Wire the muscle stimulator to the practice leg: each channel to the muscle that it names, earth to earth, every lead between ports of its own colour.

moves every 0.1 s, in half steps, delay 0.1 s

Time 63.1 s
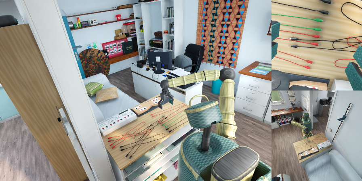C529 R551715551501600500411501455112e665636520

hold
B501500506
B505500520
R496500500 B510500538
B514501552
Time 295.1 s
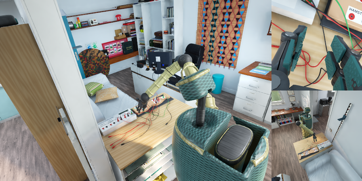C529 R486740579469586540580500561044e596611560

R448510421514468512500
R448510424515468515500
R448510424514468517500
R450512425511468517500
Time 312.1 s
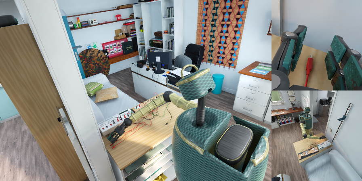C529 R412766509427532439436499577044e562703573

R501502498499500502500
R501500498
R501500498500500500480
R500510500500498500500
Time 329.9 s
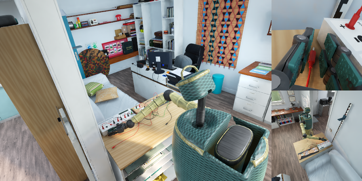C529 R404772539405530490490501599021e563700574

R500518500
hold
R500502500
hold
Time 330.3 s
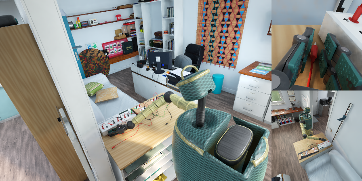C529 R404775539405530490490500599021e563704573

R500502500500500500479
hold
hold
hold
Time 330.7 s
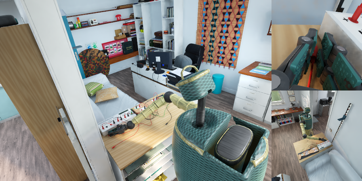C529 R404775539405530490490500599011e563705573

hold
hold
R502490496
R506476494
R510458494
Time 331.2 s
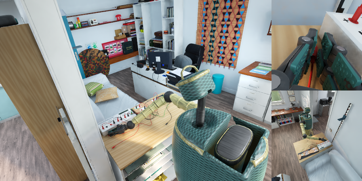C529 R405774539405530490490500599011e563704573

R510450494501500498500e497436505
R506460497501496494500e490434501
R498472499501492489500e486436497
R495472502504486480500
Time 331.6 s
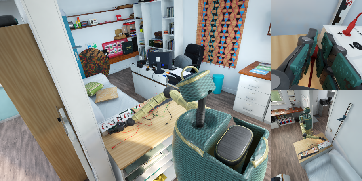C529 R406765538406532489488500599011e563692575

R494462503505482471500
R494460503507478467500
R492458507507478467500
R493460512509478466500
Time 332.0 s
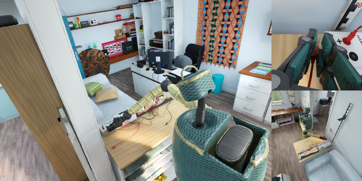C529 R405757539417551478475500597011e557671571

R495462513511478467500
R496462516513480468500
R495466518513480468500
R496468520515480469500e455458457
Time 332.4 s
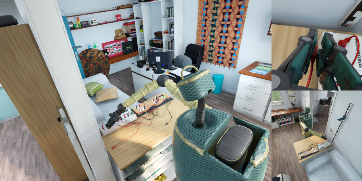C529 R404749543435570471460500592011e548652562

R495472522516478470500e455470457
R496476523516478470500
R496476523518478471500
R497480526520480472500
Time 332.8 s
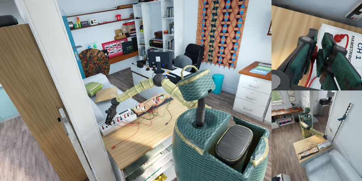C529 R403743548457586471446501584011e539645552

R499484527519480474500
R498486529521478475500
R498488529522478476500
R498490529523478474500
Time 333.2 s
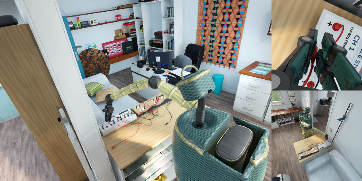C529 R403739554479595479433501574011e528644542

R500494530525478475500
R501498530526478478500e454522459
R500504532525478480500
R499516531527478480500
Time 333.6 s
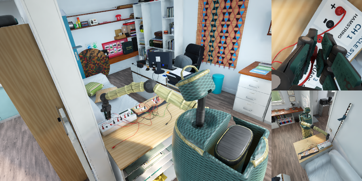C529 R404736561498600495422502563011e518647532

R495526522528478481500
R494536506528478481500
R494538494528480483500
R496530491523484487500
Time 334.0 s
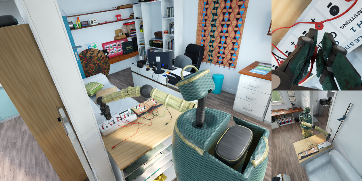C529 R403742564511598515414502550011e509653523

R498518492516490493500
R498510495
R499504497503498499500
R500502500
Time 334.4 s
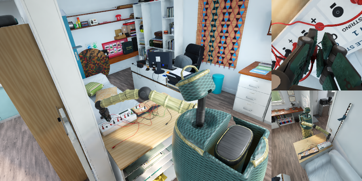C529 R402745563515596525411502545011e505654517

hold
hold
R492516489
R486532481
R486542483
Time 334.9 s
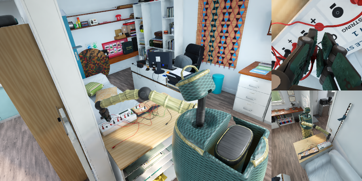C529 R402746563514596525411502545011e504655517

R495538493503500499500
R500526500
R500516500
hold
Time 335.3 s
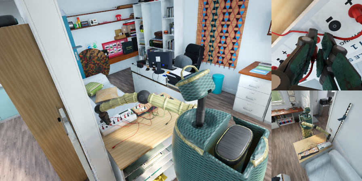C529 R400754560515595526411502545011e502661515

R501502498
hold
hold
hold
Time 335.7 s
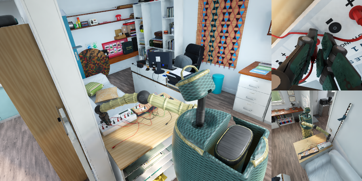C529 R400755560515595527411502545011e501661515

hold
R500502500
R500504500e502508508
R501506503e502508508
R501508503
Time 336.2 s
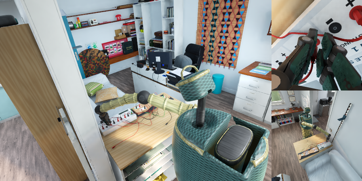C529 R400755560515595527411502545011e502662515

R502510501
R501514498
hold
hold
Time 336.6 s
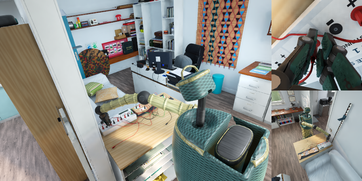C529 R400757561515595527411501545011e502663516

R500504500
hold
R500508500
R500526500
R500542500
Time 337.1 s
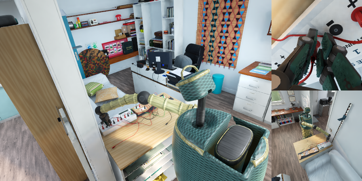C529 R400757561515595527411502545011e501663516

R500544500
R500540500
R500538500
R500534500
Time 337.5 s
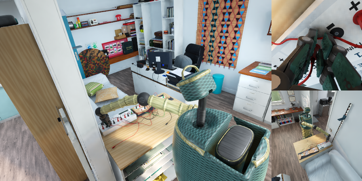C529 R400760560516594529411501545011e500665514

R500518500
R500500500
R499496502
R500494500
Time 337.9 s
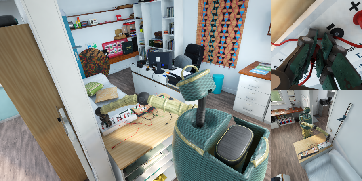C529 R400760561515595527411502545011e501664515

hold
hold
R498494499500500500513
hold
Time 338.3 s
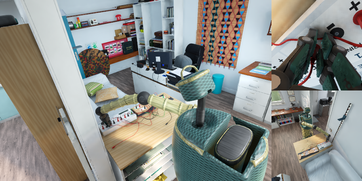C529 R400760561515595526411502545011e501664516

R500496500
hold
hold
hold
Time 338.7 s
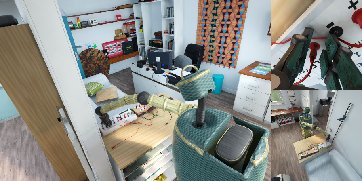C529 R400759561515595526411502545024e501664516

hold
R498488495
R499474490497500501500
R496452482487504507500
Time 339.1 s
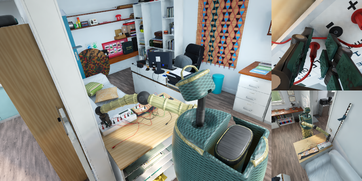C529 R400757560515595526411502545024e501663515

R497438473477506513520e529454530
R501438464471508516500e541446541
R505446453468508517500e548444545
R508456445467508518500e553446550
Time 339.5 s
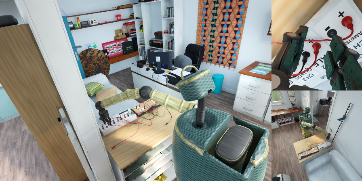C529 R400746554507599509413501549045e507654520

R511466438466508520500e555452553
R516478438466508520500e559462555
R519488437466510520500e559474558
R517496436468510521500e560484561
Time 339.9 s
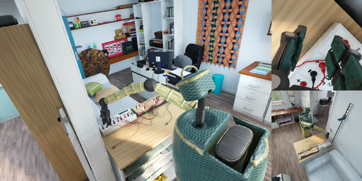C529 R402740540492599486416501554044e518643531

R520502435468508521500e561496563
R521508436467508523500
R522514439467508523500
R521520441467508523500
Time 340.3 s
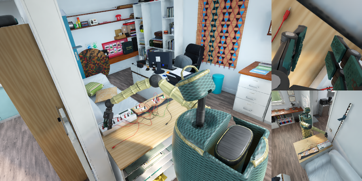C529 R406741527475590466419500559044e530641543

R521522441469510524500
R523528442469510524500e558562569
R524532445470508525500e560580570
R521538450470508525500e557598566
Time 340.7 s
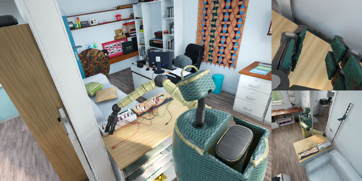C529 R411746514458575449423500564044e542649556

R520542452470508525500e556614560
R520548456472508526500e556636556
R519552462472508526500e558650548
R517552473472510526500e556660535
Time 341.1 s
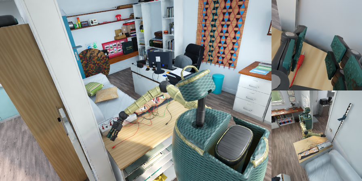C529 R415755504442555439427500569044e553672569

R514552483474510527500e560664524
R510542494479506522500e551636512
R507530499485504515500e533596502
R502514501
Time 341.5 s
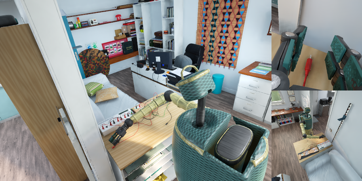C529 R418765501432534435431500573044e563702574

R501506498498502504500
hold
hold
R502516501499500502480
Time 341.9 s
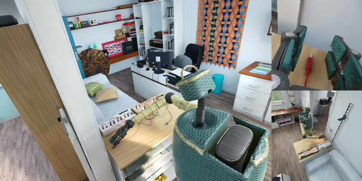C529 R418766501430531436432500573044e566709574

R504532502
R504538502
R502530501
R500522500
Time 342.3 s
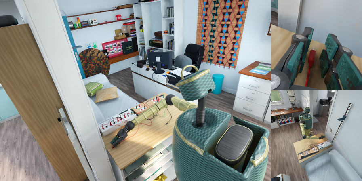C529 R418772501430530435432500573024e567714573

R498516499
hold
hold
R500504500500500500476
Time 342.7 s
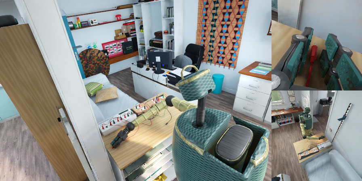C529 R418775501430530435432500573024e567716572

hold
hold
hold
hold
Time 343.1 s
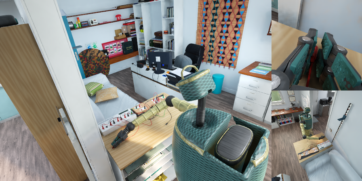C529 R418775501430530435432500573011e567717572

hold
R501484503503502495500
R506464510507504492500
R515448522511504488500e503394520
R525444537516504484500e502368517
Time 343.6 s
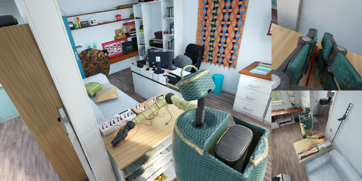C529 R419770503430534438434500575011e566710574

R530444549515506481500
R536448559516506479500
R542456564517506477500
R546458573518508476500
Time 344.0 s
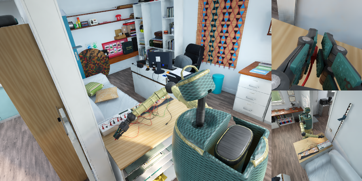C529 R426759514433550446437500578011e568681577

R550462580519508474500
R550466583519508474500
R552472584520508472500
R552476584520508472500e498382451
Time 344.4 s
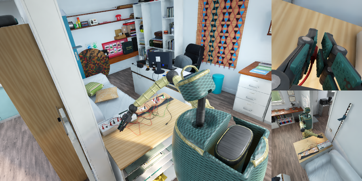C529 R437751532440568457442500582011e571649572

R551476585518508471500
R551480585517508473500
R550482587517508473500
R552486588516508470500e481432451
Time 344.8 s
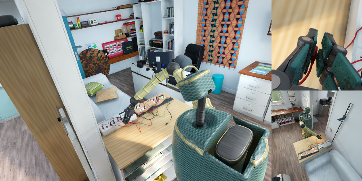C529 R449746550452583470447500585011e571627562

R552486588516508470500e478444453
R551488590516508470500e474454456
R552492588516508470500e470464459
R551494590514508471500
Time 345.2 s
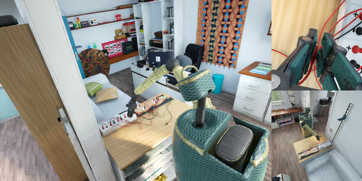C529 R460743570469594483453501588011e569615553

R551496590514508471500
R551498590515508469500
R550500592515508469500e458500477
R550502592514508471500e459512487
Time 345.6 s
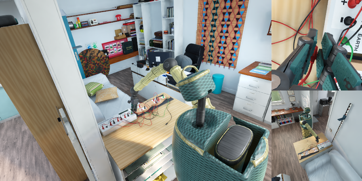C529 R472742589489599494459501591011e562611546

R552508592512510470500e456522492
R551514594512508470500e454534497
R546518591512508470500e448546503
R537526582510508469500e442558502
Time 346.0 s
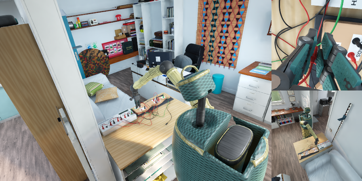C529 R483743609510600502465502594011e554615545

R524532568509508471500e439564503
R507534541508506477500e447558501
R498530517506502485500
R496518503504500493500
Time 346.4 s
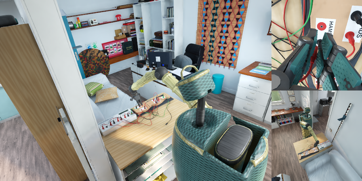C529 R487749622528596506471502596011e544627546

hold
hold
hold
hold
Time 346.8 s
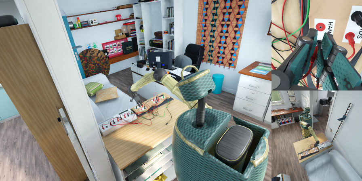C529 R487751622530595508471501596011e541630546

hold
hold
R488512498
R477528496
R481540497501500498500
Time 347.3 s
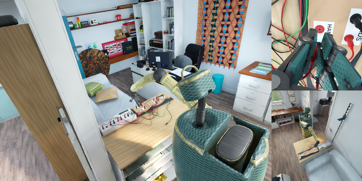C529 R485752622529595507471502596011e540631546

R492540498
R498526499
R501514498
R500506500
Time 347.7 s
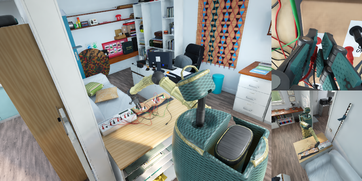C529 R483759622530595508471501596011e536637546

hold
hold
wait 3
R500502500499500502500
R502506501
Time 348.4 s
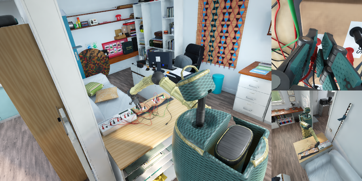C529 R483760622530595508471501596011e536637547

R504508502
R502510501
R500510500499500502500
R500508500
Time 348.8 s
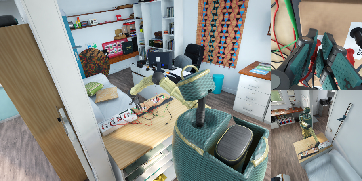C529 R484761622529595507471502596011e537638547

hold
hold
hold
R500522500
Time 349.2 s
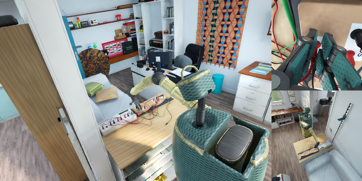C529 R484762622529596507471502596011e537639548

R500538500501500503500
R500540500
R500534500
hold
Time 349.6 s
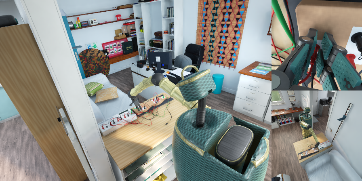C529 R483765622529595508471501596011e535641548

R502530501
R502514501e517500514
R503500499
R502494501
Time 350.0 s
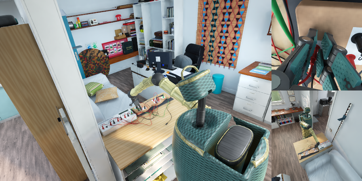C529 R483765622529595508471501596011e536641548

R502494501
hold
R500494500
hold
hold
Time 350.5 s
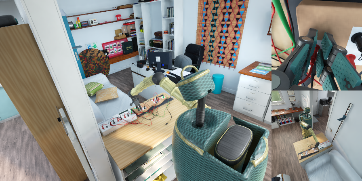C529 R483765622527596507471502596011e538639549

R500494500500500500513
hold
hold
hold
hold
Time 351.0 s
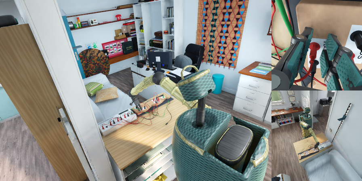C529 R484764622527596507471501596024e538639549

R501500498
hold
hold
hold
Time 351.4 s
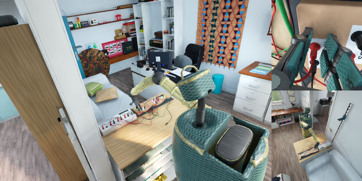C529 R484764622527596507471502596024e538639549

R496486498
R495466493499498502500
R502438480496496511500
R515420469494494524520
